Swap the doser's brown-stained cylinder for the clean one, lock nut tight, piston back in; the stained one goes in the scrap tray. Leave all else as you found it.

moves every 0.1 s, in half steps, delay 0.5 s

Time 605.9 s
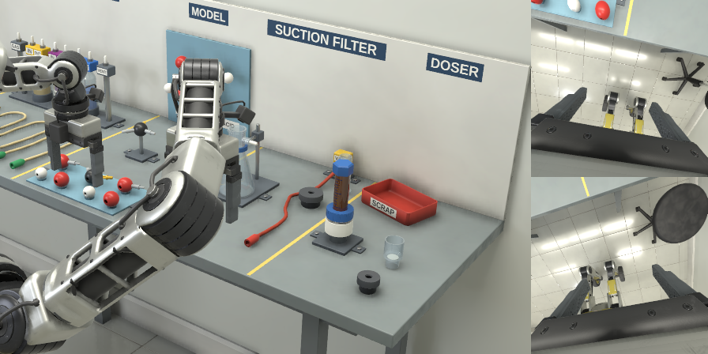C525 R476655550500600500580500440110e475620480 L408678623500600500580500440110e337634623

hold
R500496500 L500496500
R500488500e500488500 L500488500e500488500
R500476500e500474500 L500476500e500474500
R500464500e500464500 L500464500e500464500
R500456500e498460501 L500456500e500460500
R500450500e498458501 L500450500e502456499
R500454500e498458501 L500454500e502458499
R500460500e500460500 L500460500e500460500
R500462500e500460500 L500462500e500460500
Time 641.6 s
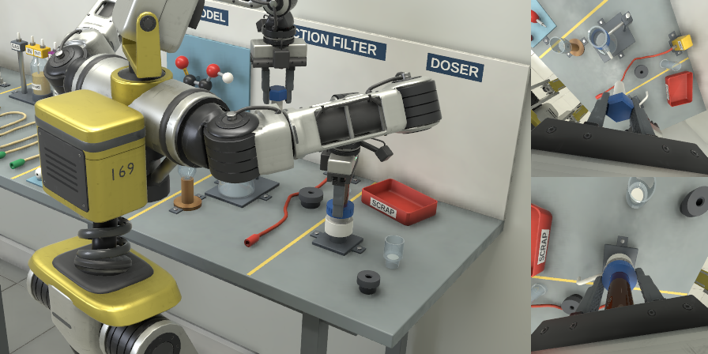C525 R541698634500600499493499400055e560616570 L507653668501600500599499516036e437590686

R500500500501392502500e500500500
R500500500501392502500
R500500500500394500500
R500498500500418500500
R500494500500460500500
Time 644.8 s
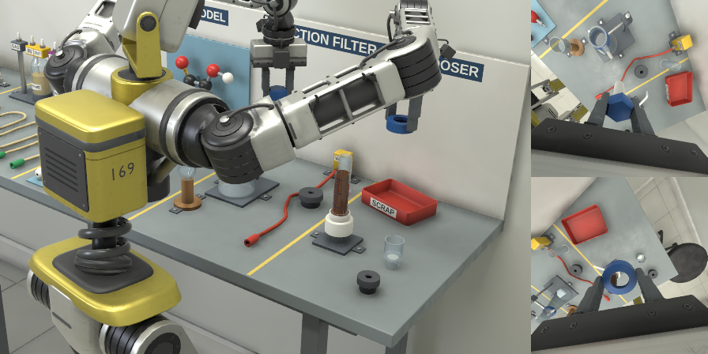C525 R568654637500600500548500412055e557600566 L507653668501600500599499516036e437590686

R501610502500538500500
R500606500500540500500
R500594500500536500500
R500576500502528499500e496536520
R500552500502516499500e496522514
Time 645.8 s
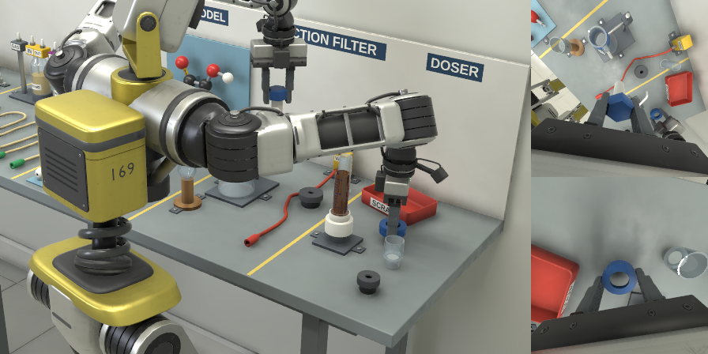C525 R569713637500600500476500403055e559625574 L507653668501600500599499516036e437590686

hold
R500500500500500500513
hold
hold
hold
R500498500
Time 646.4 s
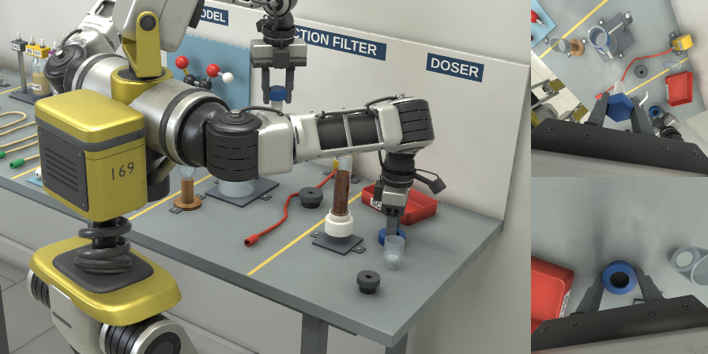C525 R569716637500600500474500403055e559626575 L507653668501600500599499516036e437590686

R500482500500502500500
R500458500500504500500
R497424500500512500500
R494398500501520502500
R486386499505524509500
R472388501509526519500e503448463
R448396500515526532500
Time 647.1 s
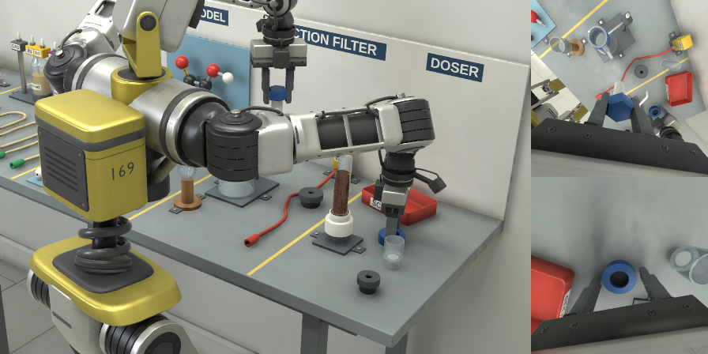C525 R569714637500600500474500403068e559625575 L507653668501600500599500516036e437590686

R425406502522526544500
R412428502532524552500
R408452503537524555500
R412492505539528551500
R426530506535530544500
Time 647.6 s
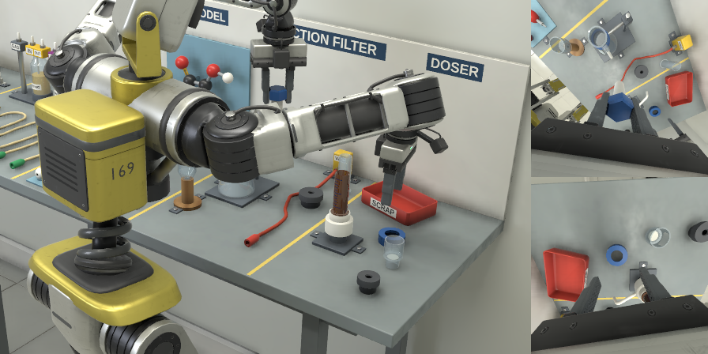C525 R564685637490599506454501411068e560610564 L507653668500600500599500516036e437590686

R456560504524526527500e502548453
R484576503510522512500e501534486
R497564503503514503500
R500540500500508500500
R500520500500504500500
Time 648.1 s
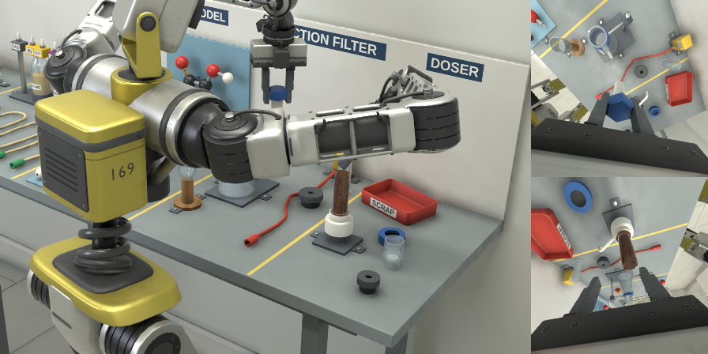C525 R543672638456582538436501423068e563616546 L507653668501600500599499516036e437590686

hold
hold
hold
R502500499500500500460
R500500500500500500460
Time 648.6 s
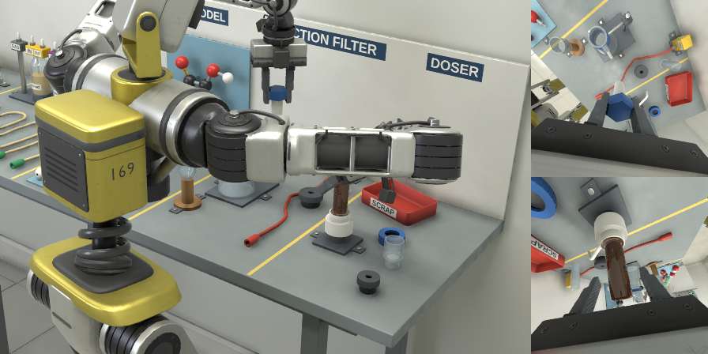C525 R537687639455571554423500436068e564624541 L507653668501600500599499516036e437590686

R500500500500500500460
R500500500500500500471
hold
hold
R500490500500504500500
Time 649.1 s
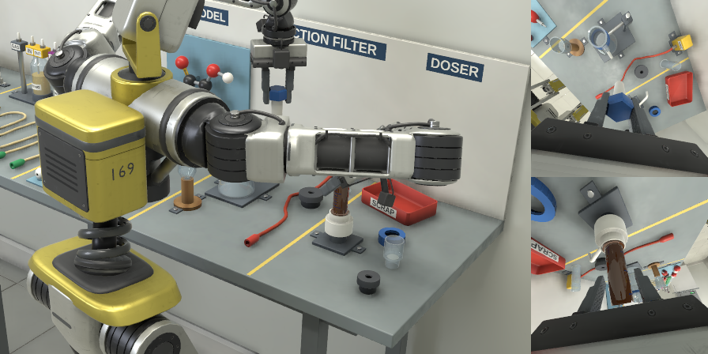C525 R537688639455571554423500436036e564625541 L507653668501600500599499516036e437590686

R501470502500508500500
R515452514500524500500
R536444535499550498500
R557460557500564500500
R571492573500564500500e493434565
R578516575500558500500e485430592
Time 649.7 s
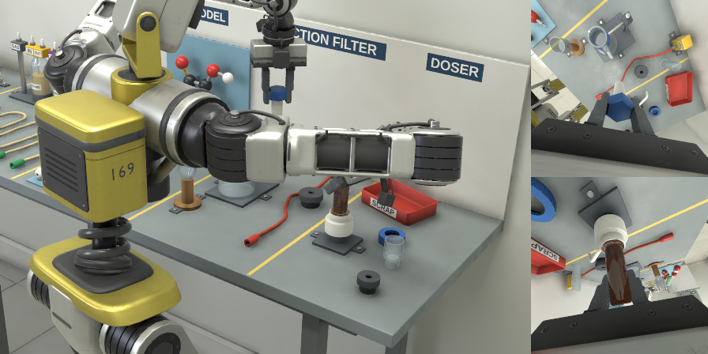C525 R537686639456571555422500438029e563623540 L507653668500600500599500516036e437590686

R570518566502548499500e476434598
R561516555500542500500e477460583
R560516557500542500500e491510563
R573522569500550500500e506568550
R585528577500558500500e504594557
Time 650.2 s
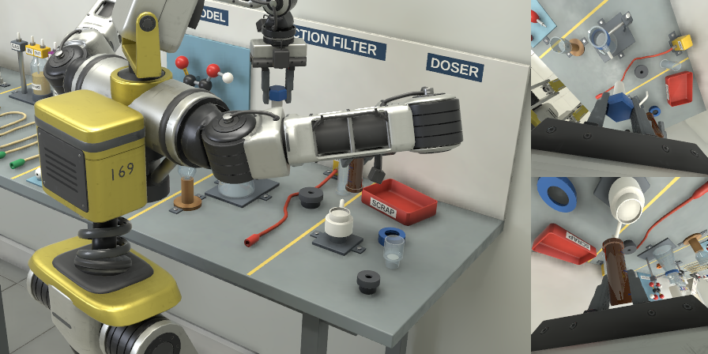C525 R549678650483571568403500476029e562611546 L507652668501600500599499516036e437590686

R582534567500558500500
R564534553502552499500
R538532528502538499500
R515530508500524500500
R506518500
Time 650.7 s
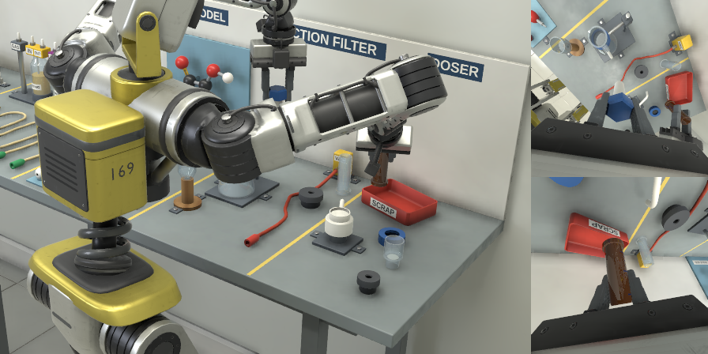C525 R567682668513571569402500519029e559609567 L507653668501600500599499516036e437590686

R502506499500504500500
hold
hold
hold
hold
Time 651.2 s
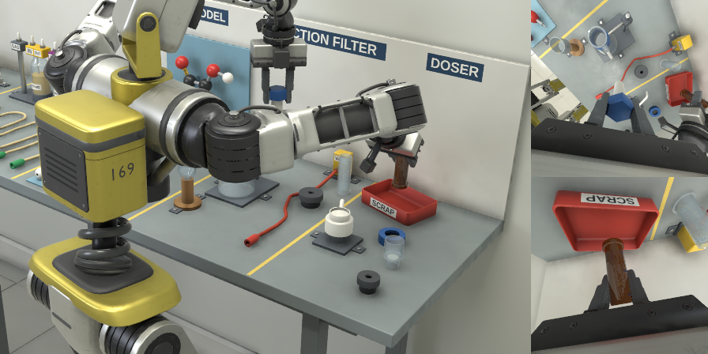C525 R581691680540571559417500556029e555623582 L507653668501600500599499516036e437590686

R499502498
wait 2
R500502500
R500516500
R500532500
R500544500
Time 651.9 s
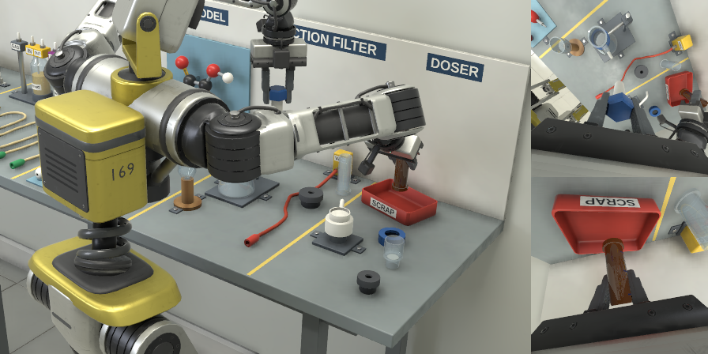C525 R581692679540570558418500557029e555623582 L507653668501600500599499516036e437590686

R500546500
R500536500
R497522500e495506507
R500510500e497500505
hold
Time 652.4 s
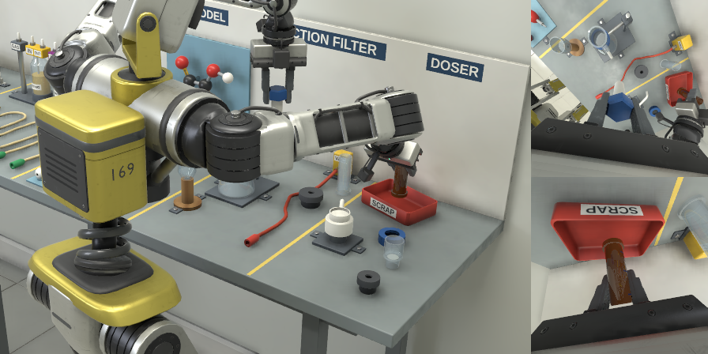C525 R581698679540571558418500557029e555628583 L507653668501600500599499516036e437590686

hold
hold
R499502498498500501533
hold
hold
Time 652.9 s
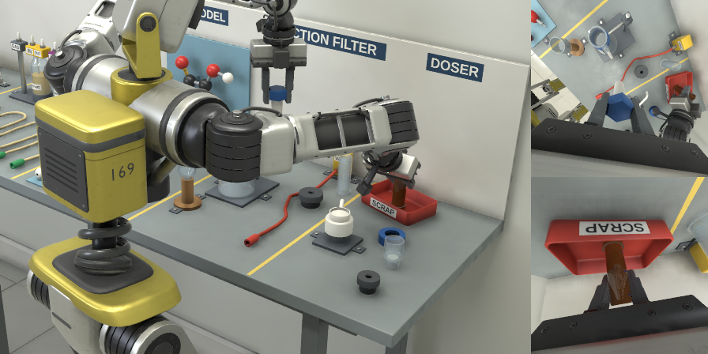C525 R581704679541570558418500557029e554631584 L507653668501600500599499516036e437590686

hold
R500488500502498499500
R498470501500496500500
R497446503500486500500
R494424505500472500500
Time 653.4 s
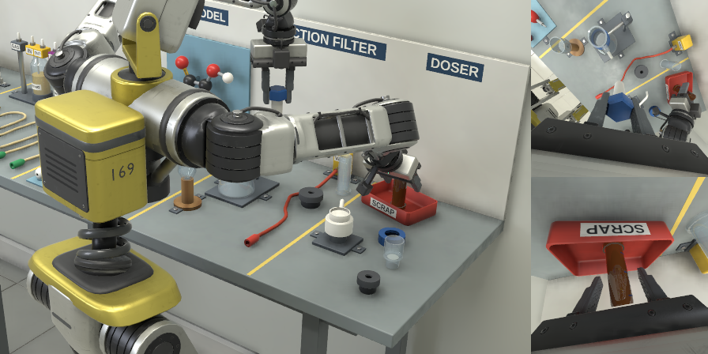C525 R581704679540571558418500557062e554631584 L507653668501600500599499516036e437590686

R469426519500460500500
R430448542500454500500e494470508
R404474560500452500500e484492530
R396488566500452500500
R401500560500454500500
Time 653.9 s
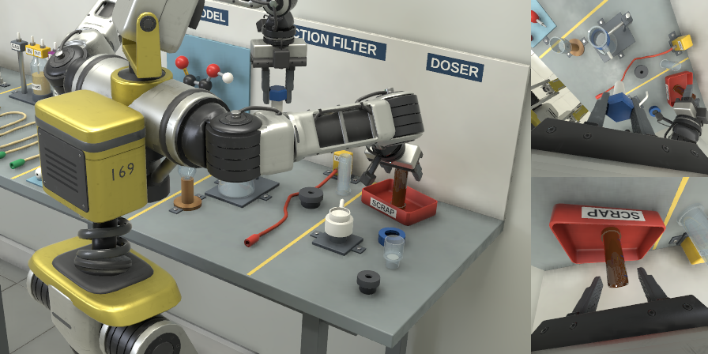C525 R580695680535571561413500550062e555626582 L507653668501600500599499516036e437590686

R413508549500458500500
R438514535500466500500
R469522516500476500500
R490522504500486500500
hold
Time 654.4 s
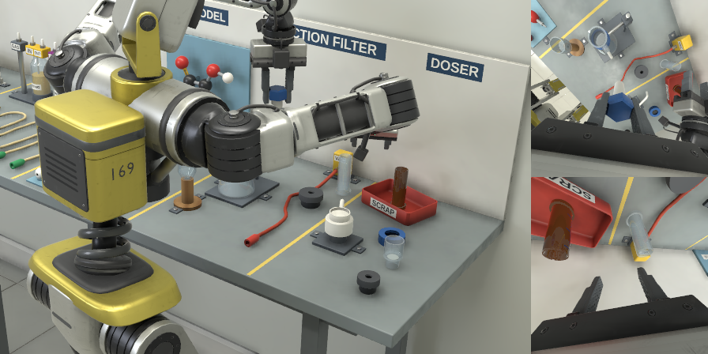C525 R556685694504571570400500505062e552623587 L507653668501600500599499516036e437590686

hold
hold
R502518499
R502538496
R500554497
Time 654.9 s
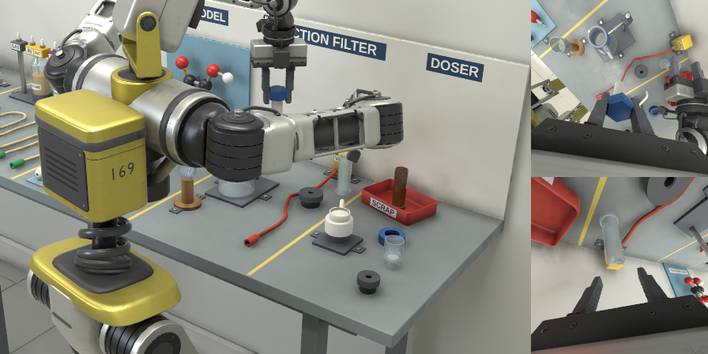C525 R547690699490571570401500486062e549632591 L507653668501600500599500516036e437590686

R499560498
R500550500
R500532500
R500514500
hold
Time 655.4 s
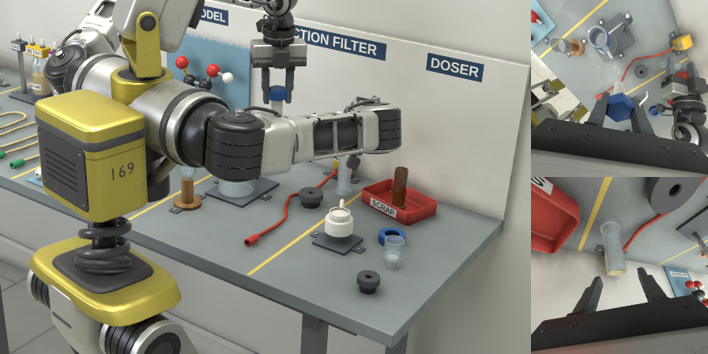C525 R547697699490571570401500486062e548637592 L507653668501600500599499516036e437590686

hold
R500500500
R500500500500500500460
R500500500500500500460
R500500500500500500460
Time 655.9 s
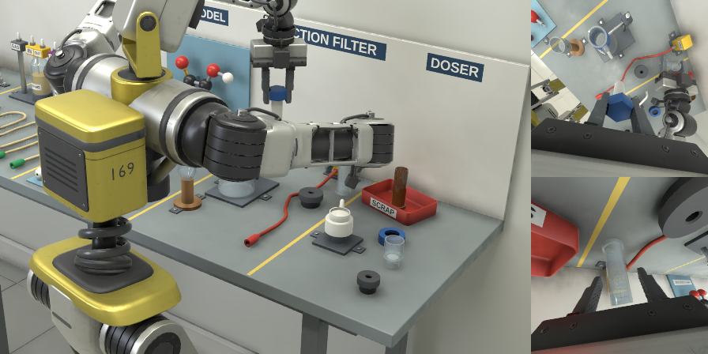C525 R547705699490571570401500486062e547642592 L507653668501600500599499516036e437590686

R500500500500500500490
R500496500500500500490
R500480500500498500490
R499458498502494499500
R497426487500486500500
R491406468500480500500
R487410440500476500500
